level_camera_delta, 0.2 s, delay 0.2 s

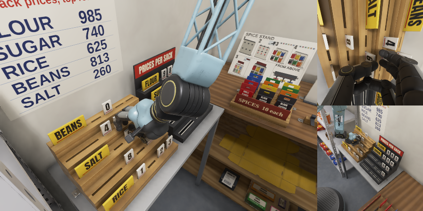R -85 415 405, -51 77 40, -60 -64 48, 4, tips 0 9 162, 30 32 178, 0 36 178, -30 -25 119. Camera 1364, 0 61 80, 100 -1 0

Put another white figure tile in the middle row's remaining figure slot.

R501503501500500500501t500500501i500502500m500500500r500500500
